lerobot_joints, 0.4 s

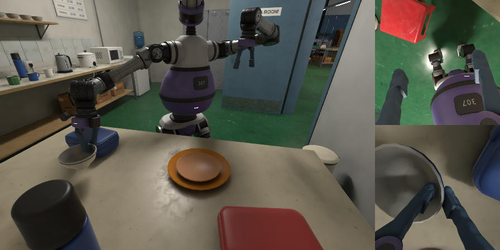R joints 4 67 10 80 57 -89 126, 411 -690 93, 14 -16 -98, -63 75 -21, 8. L joints 106 21 -82 95 -73 102 -103, 441 60 337, 0 0 -100, 0 -100 0, 100. Torso joints 185. Camera 1061 -663 454, -76 47 -44, 53 85 0
{"right_j1.pos": 3.8, "right_j2.pos": 66.6, "right_j3.pos": 10.3, "right_j4.pos": 79.9, "right_j5.pos": 57.1, "right_j6.pos": -89.1, "right_j7.pos": 125.9, "right_grip.pos": 8, "left_j1.pos": 106.1, "left_j2.pos": 20.9, "left_j3.pos": -81.8, "left_j4.pos": 95.0, "left_j5.pos": -73.4, "left_j6.pos": 102.2, "left_j7.pos": -103.0, "left_grip.pos": 100, "t1.pos": 185.2}

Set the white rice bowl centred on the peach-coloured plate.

{"right_j1.pos": 4.7, "right_j2.pos": 66.5, "right_j3.pos": 9.5, "right_j4.pos": 80.9, "right_j5.pos": 57.0, "right_j6.pos": -89.8, "right_j7.pos": 126.5, "right_grip.pos": 0, "left_j1.pos": 106.1, "left_j2.pos": 21.0, "left_j3.pos": -81.8, "left_j4.pos": 95.0, "left_j5.pos": -73.5, "left_j6.pos": 102.2, "left_j7.pos": -103.0, "left_grip.pos": 100, "t1.pos": 185.3}
